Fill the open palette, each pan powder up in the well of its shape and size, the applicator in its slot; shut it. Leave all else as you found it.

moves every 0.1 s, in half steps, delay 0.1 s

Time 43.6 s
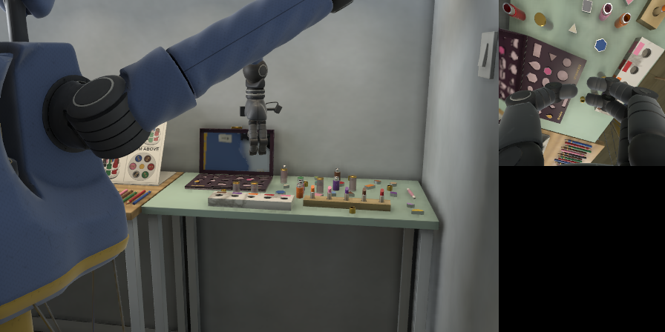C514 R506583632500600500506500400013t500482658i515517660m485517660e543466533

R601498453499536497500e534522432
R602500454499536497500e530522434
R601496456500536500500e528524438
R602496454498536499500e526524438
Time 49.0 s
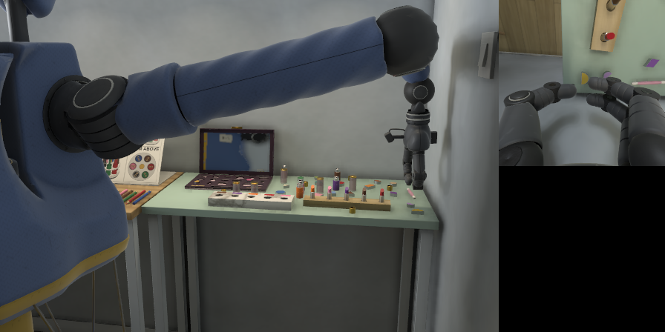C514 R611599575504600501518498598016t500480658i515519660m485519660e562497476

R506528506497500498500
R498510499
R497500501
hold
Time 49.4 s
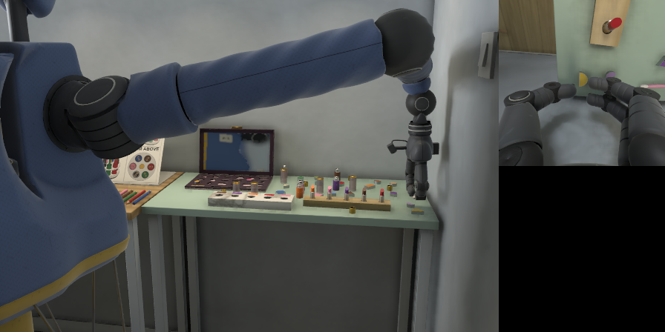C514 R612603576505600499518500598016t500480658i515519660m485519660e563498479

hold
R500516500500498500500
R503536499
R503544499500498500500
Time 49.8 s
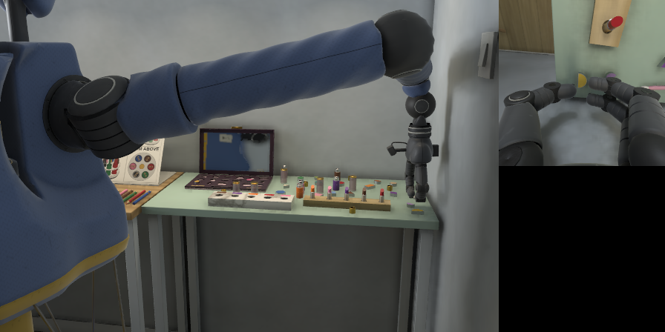C514 R613607577504600499517500598016t500480658i515519660m485519660e563499480

R500540500
R497528501
R497516498
hold
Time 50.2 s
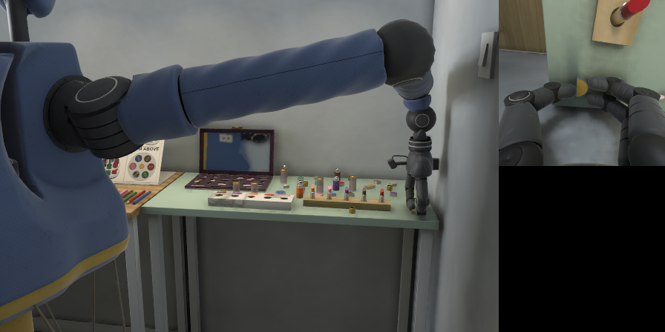C514 R613615577504600499517500599016t500480658i515519660m485519660e564502481

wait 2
R497498501
R497500501
R497502501
R498496499
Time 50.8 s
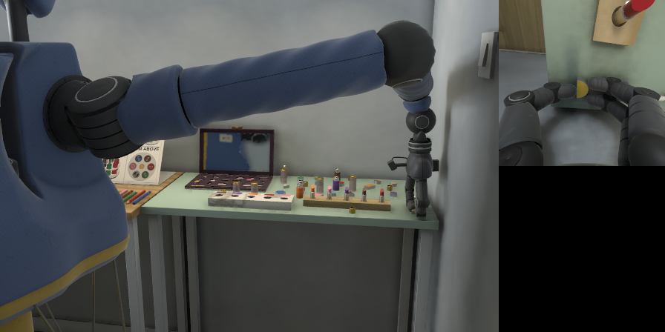C514 R613615577504600499517500599016t500480658i515518659m485519660e564503481

Ri500501501
hold
Ri500500501
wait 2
R496492500
R493488500i500501501
hold
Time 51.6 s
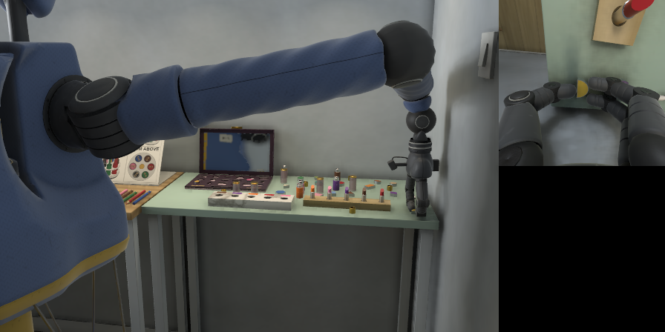C514 R613614577504600499517500599017t500480658i515519660m485519660e564502480

hold
Ri500500499
hold
Rt500504500i500495499m500496500
Rt500505500i500495500m500495500
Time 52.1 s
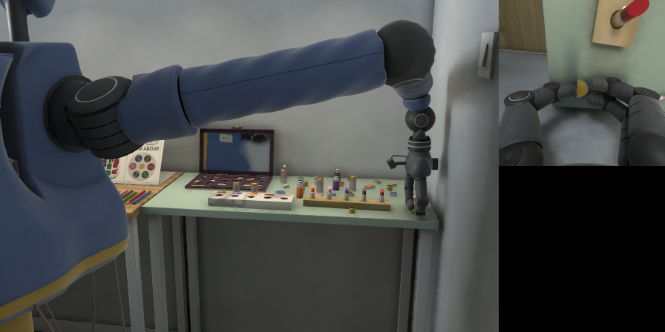C514 R613614577504600499517500599016t500480658i515518660m485518660e564502480

R500496500
Rt500504500i500495500m500495500
Rt500499500i500499500m500499500
Rt500501499i500498499m500498499
Rt500503497i500497497m500497497
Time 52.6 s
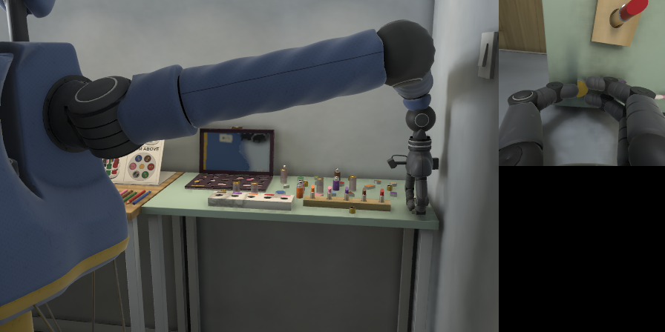C514 R613614577504600499517500599009t500483659i515515661m485515661e564502481

Rt500504497
Rt500505498i500496498m500496498
hold
hold
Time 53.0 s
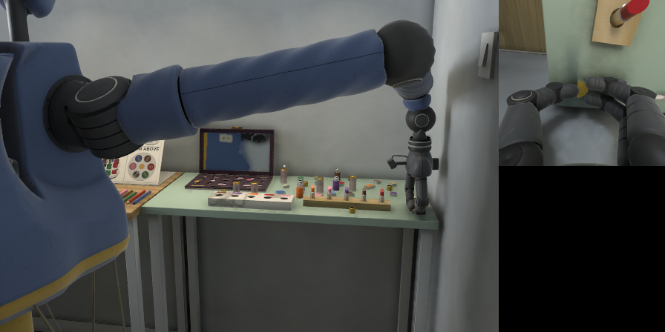C514 R613614577504600499517500599009t500483658i515515660m485515660e564502481

R496484500
R495470501t500503498
R484446507500496500500t500503499m500496498
R471428517498492499500i500496498
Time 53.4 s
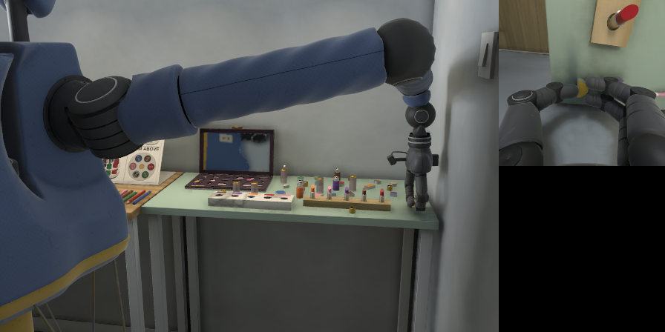C514 R612608577504600500516500599009t500483658i515515660m485515660e564501480

R451424527498488499500e492464516
R435430538499482502500t500503499
R425450543499478502500
R420472547499476502500t500502499
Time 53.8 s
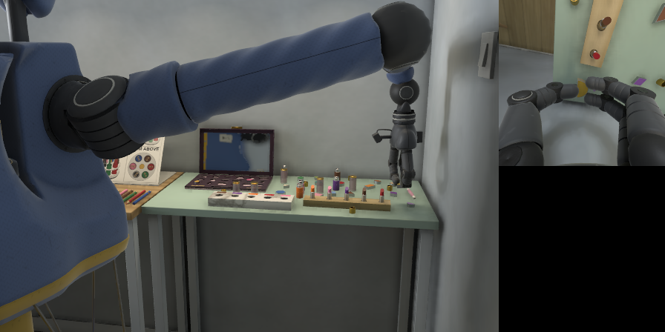C514 R599594585505600500503500600009t500483658i515515660m485515660e562493482

R417488548499476502500e498488534
R414494549499476502500m500497498e497486536
R414496549499476502500e497488536
R414496549501476503500e496488537
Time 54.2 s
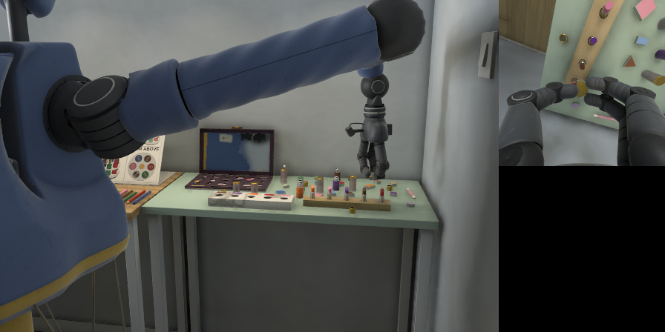C514 R581593596505600499485501599009t500483658i515515660m485515660e561490490

R414498549501476503500
R414496549502476501500
R416496550502476501500
R417498548501476503500e492488551
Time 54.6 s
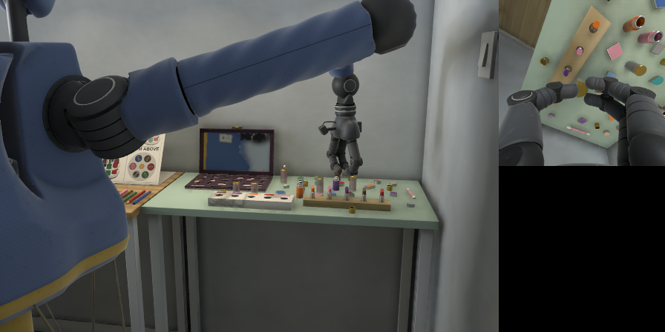C514 R563593606504600501467501594009t500483658i515515660m485515660e560487499

R417498548499476502500e490486555
R417496548500476500500e490488552
R417496548502476501500e490490552
R416496550501476503500e488490556
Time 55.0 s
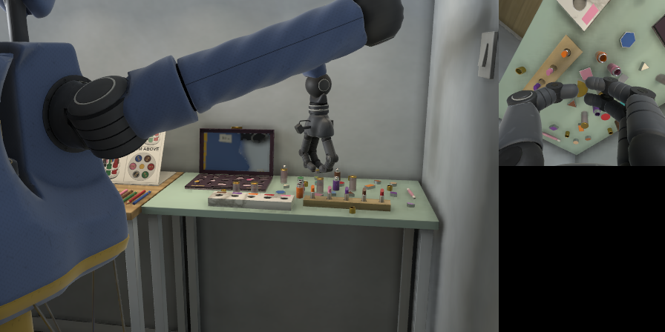C514 R544593617504600501450501586009t500483658i515515660m485515660e557483511

R416496547501476503500e485492559
R417498548500476500500e484492558
R416496550502476501500e482492561
R414496549502476501500e479492562
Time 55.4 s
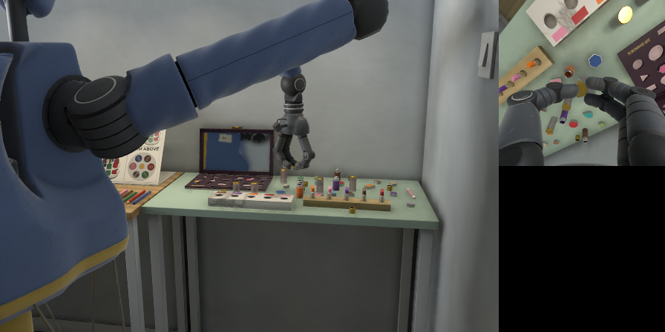C514 R526593628503600501435501576009t500483658i515515660m485515660e552480525

R417496548500476500500e478492564
R417498548500476500500e477498565
R414498549502476501500e472494565
R414498549502476501500e471496564
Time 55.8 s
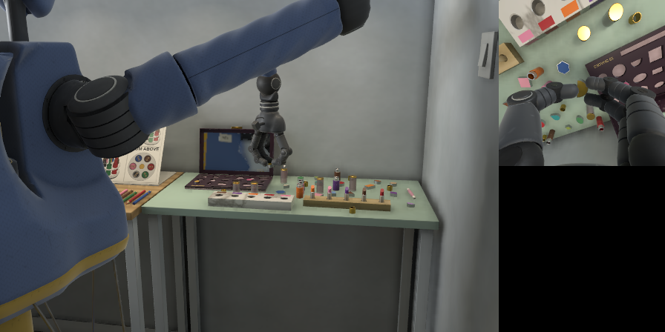C514 R508593639503600502422501562009t500483658i515515660m485515660e546477540

R417496548502476501500e468494565
R417496548502476501500e465496565
R416496550500476500500e462496566
R417500548500476500500e460500567
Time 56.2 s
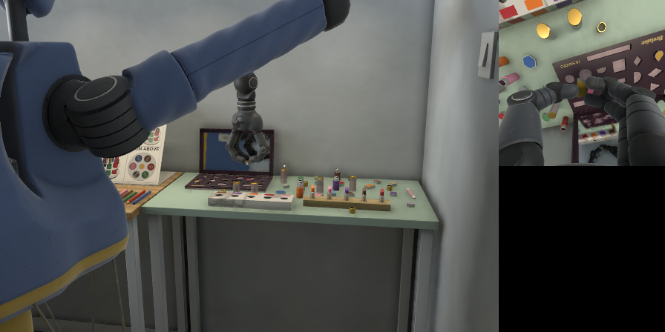C514 R489593650502600503412501547009t500483658i515515660m485515660e537475555

R417504548502476501500e458502566
R417512548502476501500e458508566
R420528547503478499500e459518569
R428546543501480498500e461528568
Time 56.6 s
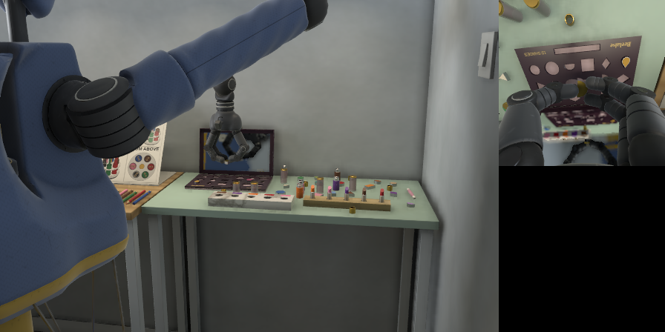C514 R471597660502600503405501530009t500483658i515515660m485515660e527475570

R444554531500484500500e473534556
R461552523502488501500e482534541
R478538510
R489522503502498501500
